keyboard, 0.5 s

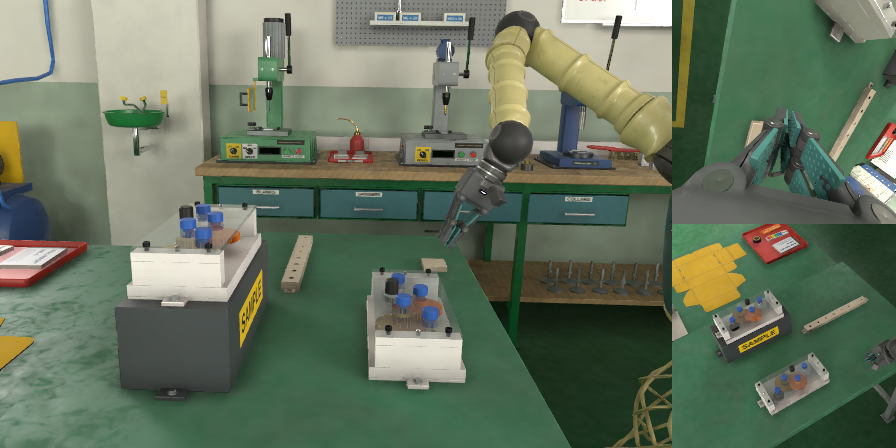R 243 331 1207, -49 87 1, -87 -49 0, 4. Base. Camera 1271, 0 25 97, 100 -2 0

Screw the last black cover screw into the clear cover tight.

> a30 r34 s35 k14 e15 l15 x4
